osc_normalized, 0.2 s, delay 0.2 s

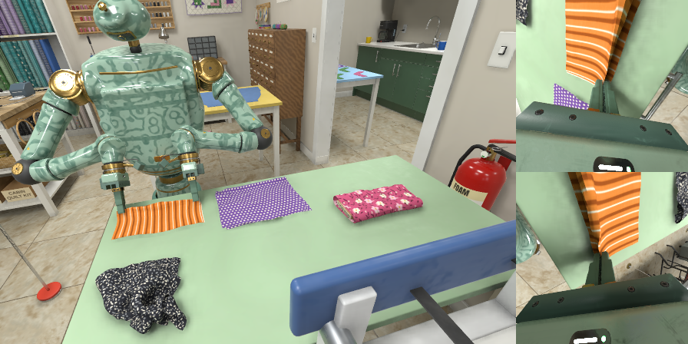R 375 -129 826, 49 -1 -87, 87 -1 49, 2. L 384 111 824, 50 0 -86, -86 1 -50, 2. Base. Camera 1131 165 1338, -84 19 -51, 25 97 -5

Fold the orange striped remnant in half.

[-0.002, -0.003, -0.001, 0.001, 0.006, 0.000, 0.46, 0.000, 0.000, 0.000, 0.000, 0.000, 0.000, 0.46, 0.000, 0.000, 0.000]
